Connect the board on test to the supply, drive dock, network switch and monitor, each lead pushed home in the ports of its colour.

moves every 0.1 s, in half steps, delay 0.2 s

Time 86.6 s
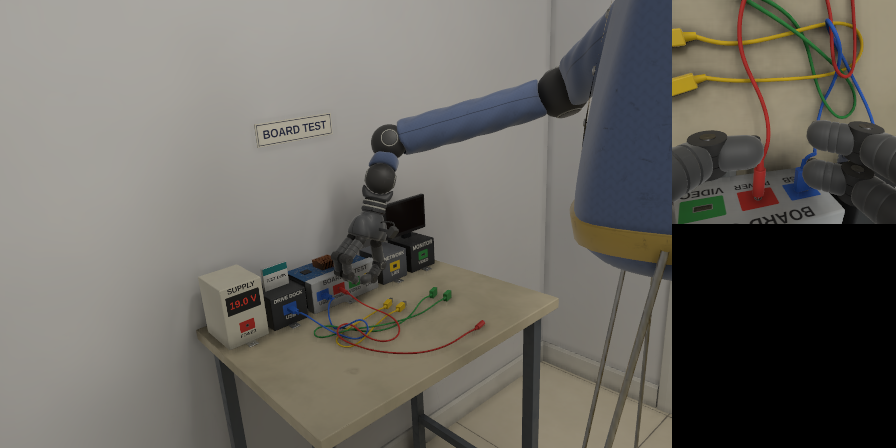C517 R499625536468591472433458439028t500474659i515525660m485525660e633523557

R517484480479546502500
R514486481477548501500
R514494483475550500500
R510496482472550502500e554510488
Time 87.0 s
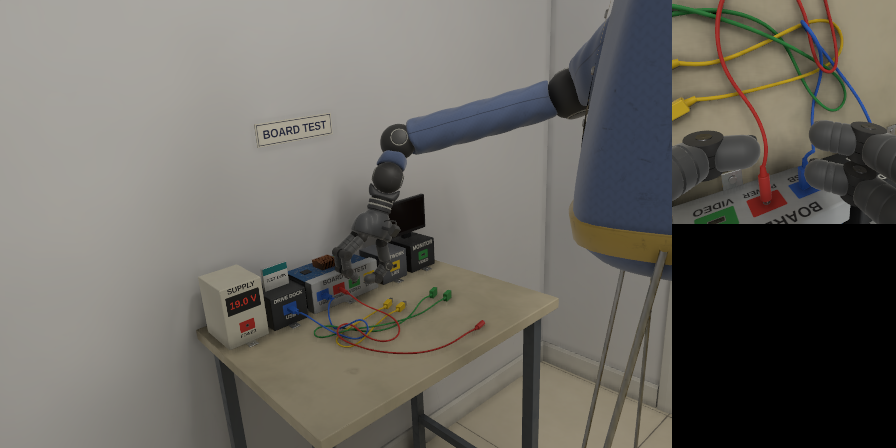C517 R502622534461587471420452463032t500471659i515527660m485526660e643525555

R511498485468554501500
R511496487466556502500
R511498487462560501500
R509500490458562501500
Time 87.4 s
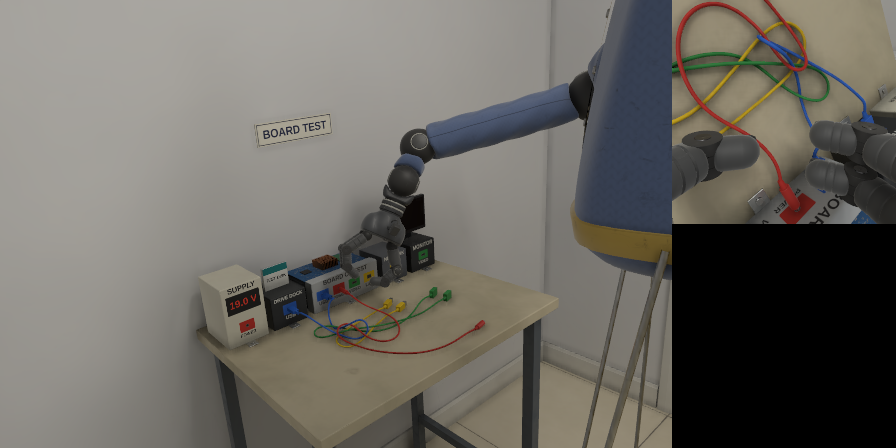C517 R503622531450581470414449506033t500471659i515527660m485527660e654528552

R505502491453564502500
R504502495451564503500
R503502497446566504500
R502500501444566505500
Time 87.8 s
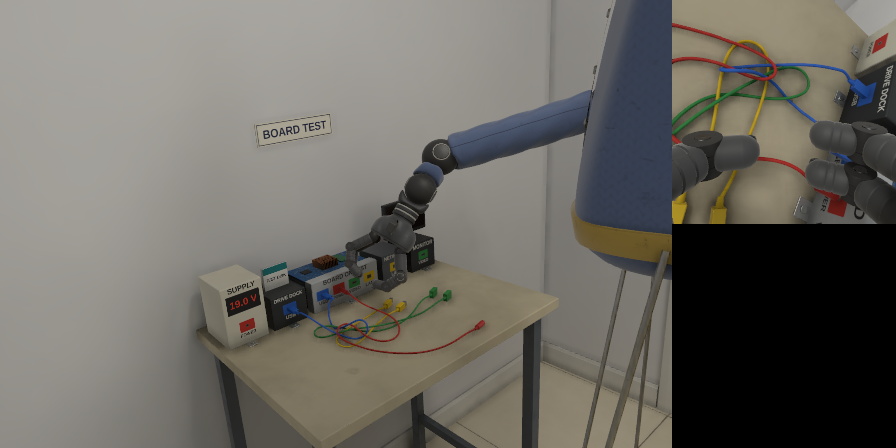C517 R504622529437572471429460557033t500471659i515527660m485527660e666533547

R501498503441566509500e554530461
R498494506438566510500
R498492508436562511500
R497492510434560515500
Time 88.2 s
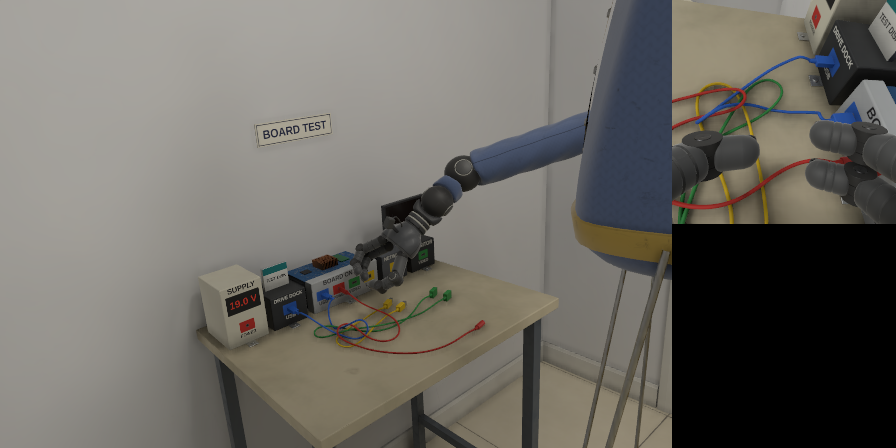C517 R504622530422559478466492594033t500471659i515527660m485527660e677539539

R496494511436558516500
R498500508438554516500
R498502506453540515500e523546448
R499502502467528513500
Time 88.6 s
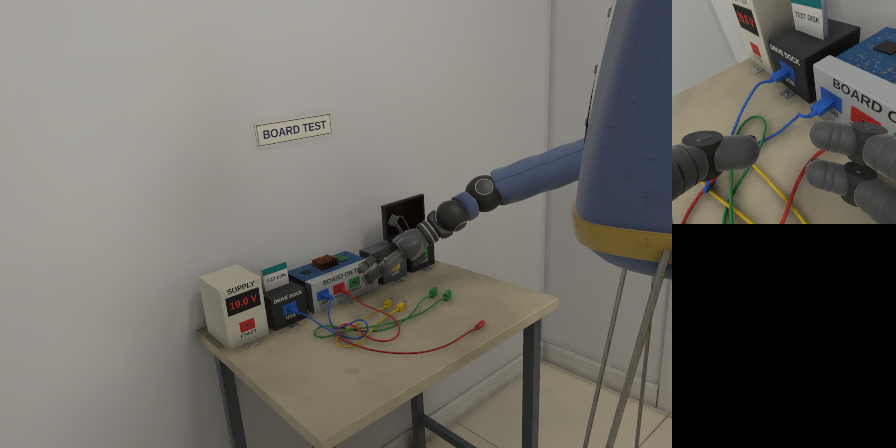C517 R503620534411544489506536593033t500471659i515527660m485527660e685550527

R499500504476522509500
R496502499476520509500e510554442
R496500499476518509500e507586404
R499504497476518509500e501604377
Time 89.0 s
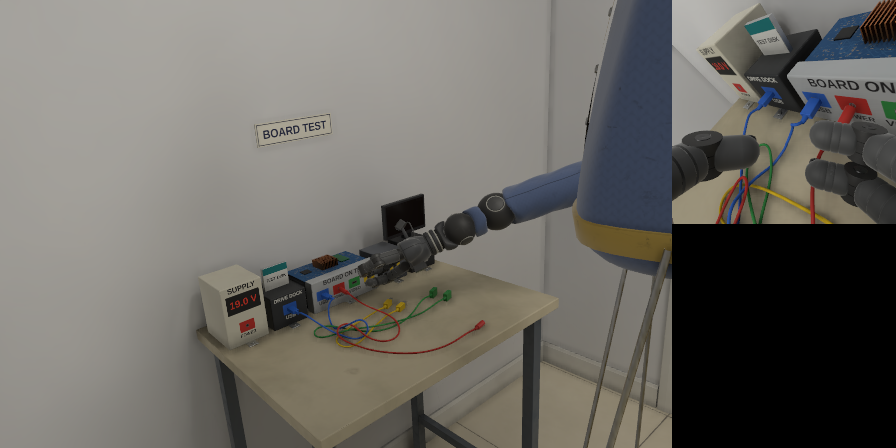C517 R503621535406535498520559578033t500471659i515527660m485527660e687558518

R499504502477518507500e489602369
R499506502477518507500e477596367
R496506505477516507500e464590369
R496508507476516509500e449584371
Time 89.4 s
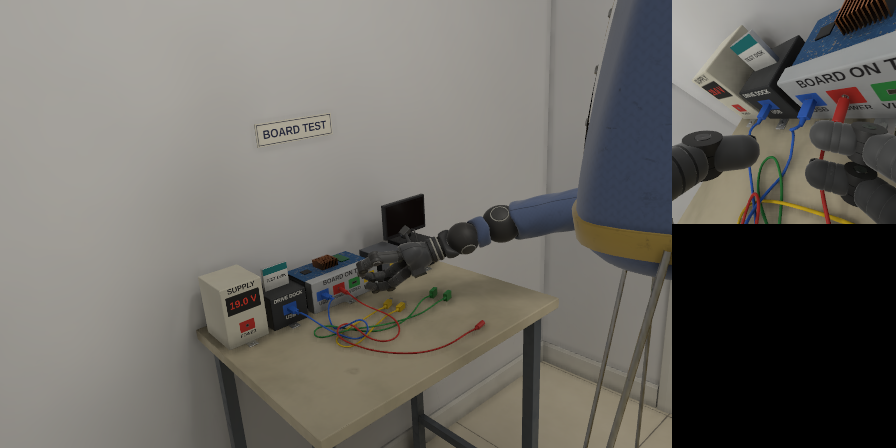C517 R503622536405529504525573563033t500471659i515527660m485527660e686578492

R495506509481516509500e445568388
R497504503488510505500e466538435
hold
hold
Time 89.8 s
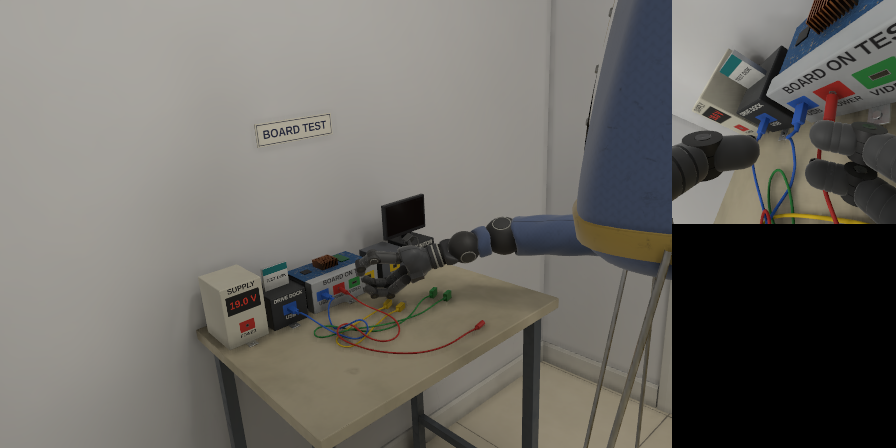C517 R502624538404525510527584548033t500471659i515527660m485527660e677592470

hold
hold
hold
hold
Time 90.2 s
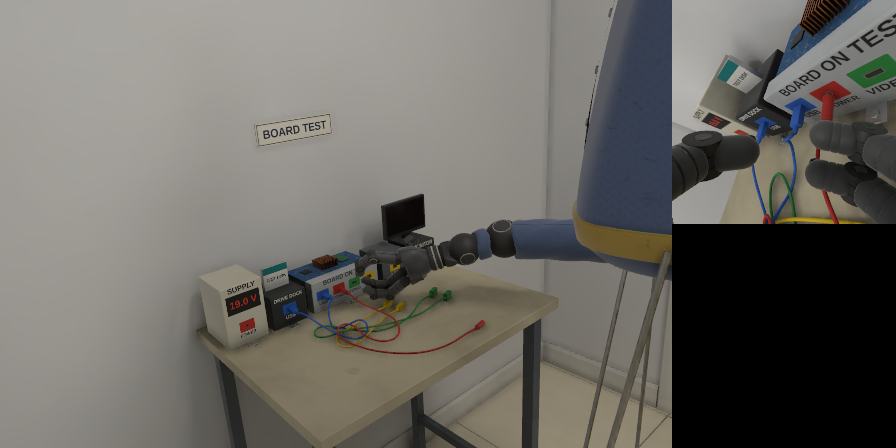C517 R502624539404525510527584547033t500471659i515527660m485527660e676592470

R499496497
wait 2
Rt500499503m500495503
Rt500500507m500493505
Rm500495506
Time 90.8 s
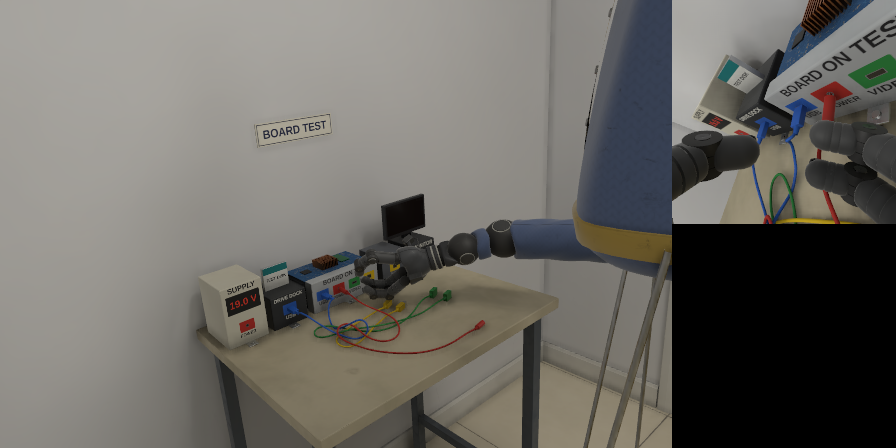C517 R502623538404525510527584547033t500471660i515527660m485526661e676592470

Rt500500504m500500506
Rt500500503m500505507
Rt500499502m500507506
Rm500508506
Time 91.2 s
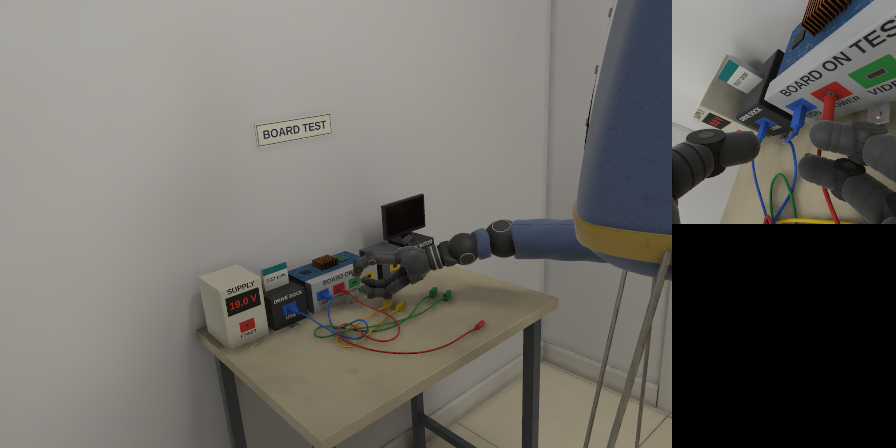C517 R502623538404525510527584547033t500470667i515527660m485525670e676592470

Rt500499501m500508506
Rm500508505
hold
Rm500502501
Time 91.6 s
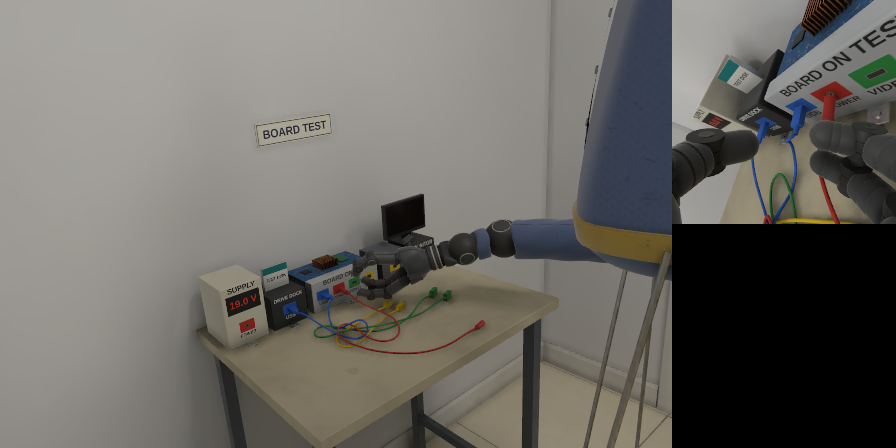C517 R502623538404525510527584547039t500469668i515527660m485535677e676592470

hold
Rt500498502
Rt500496504
Rt500494505
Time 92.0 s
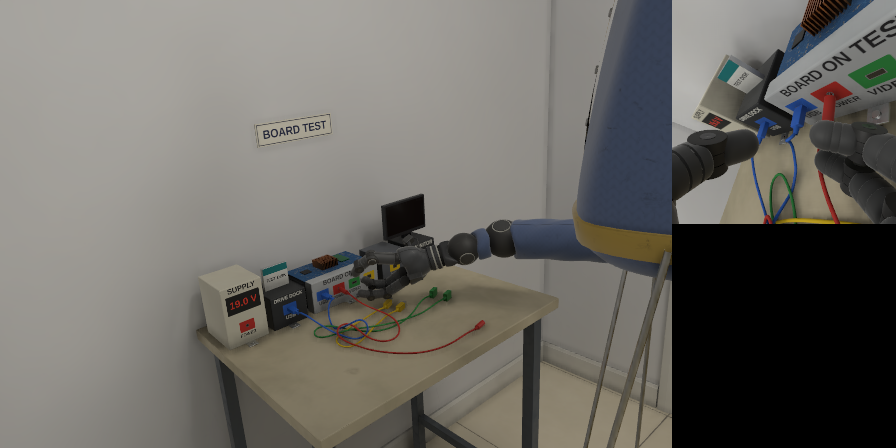C517 R502623538404525510527584547041t500468670i515527660m485536678e676592470

R501498498t500493505
Rt500493504
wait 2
Rt500523500
Rt500530496
Rt500531495
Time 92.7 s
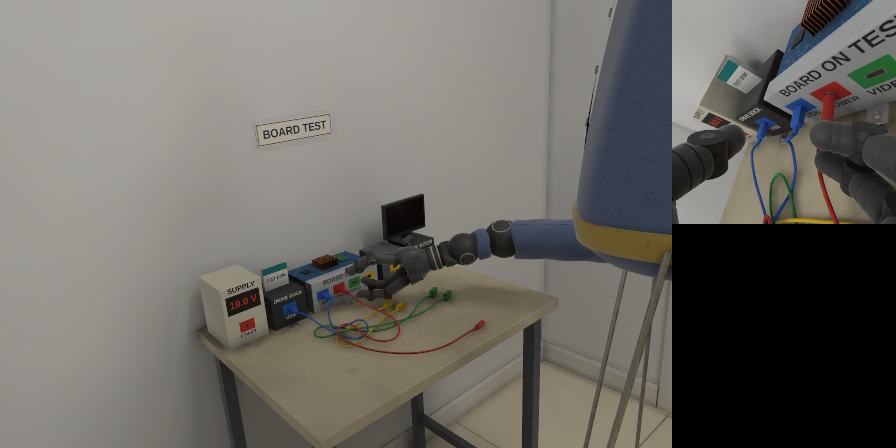C517 R502624538404525510527584547045t500464677i515527660m485536678e676592470

Rt500524493
hold
hold
hold
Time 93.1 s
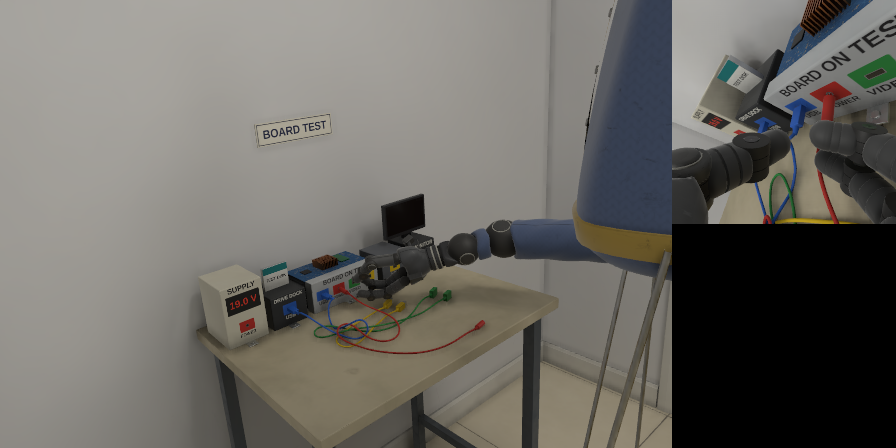C517 R502624538404525510527584547011t500498670i515527660m485536678e676592470

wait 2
R491500508e476510490
R480502517e452522481
R473504519e440526477
R476504517e443524480
